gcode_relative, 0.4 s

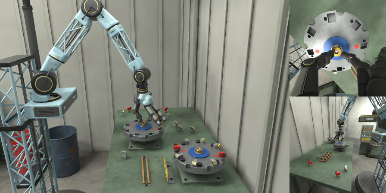R 627 -9 1007, 0 0 -100, 85 -52 0, 20, tips 0 -23 176, 30 125 157, 0 21 178, -30 122 159. Base. Camera 631 -1371 1595, 0 95 -31, 100 -1 -3

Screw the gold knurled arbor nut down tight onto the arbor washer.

G91 G1 X0.5 Y2.2 Z0.1 A-0.2 B0.4 C46.3 S20.1
